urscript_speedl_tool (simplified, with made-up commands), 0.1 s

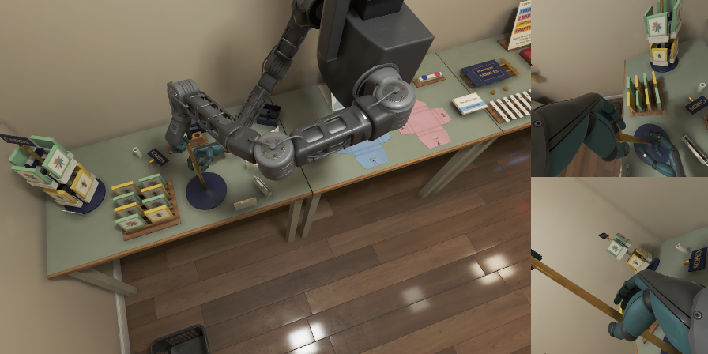R -292 1117 641, -19 -3 -98, -98 0 19, 32, tips 15 23 124, 24 71 125, 6 70 125, -10 40 66. L -293 915 632, 18 96 22, 63 -28 72, 23, tips 15 -28 124, 24 -66 125, 6 -66 125, -10 -40 66. Base. Camera 1311, -1 88 47, 100 1 0

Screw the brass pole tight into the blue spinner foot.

right: speedl(in_tool([0.000, 0.000, 0.000, 0.00, 0.00, 0.00]), a=5)
right: rq_move(170)
right: set_thumb([0.000, 0.000, 0.000])
right: set_index([0.000, 0.000, 0.000])
right: set_middle([0.000, 0.000, 0.000])
right: set_ring([0.000, 0.000, 0.000])
left: speedl(in_tool([0.000, 0.000, 0.000, 0.00, 0.00, 0.00]), a=5)
left: rq_move(213)
left: set_thumb([0.001, -0.019, 0.000])
left: set_index([0.000, 0.020, 0.000])
left: set_middle([0.000, 0.020, 0.000])
left: set_ring([0.000, 0.000, 0.000])
set_base([0.000, 0.000, 0.00])
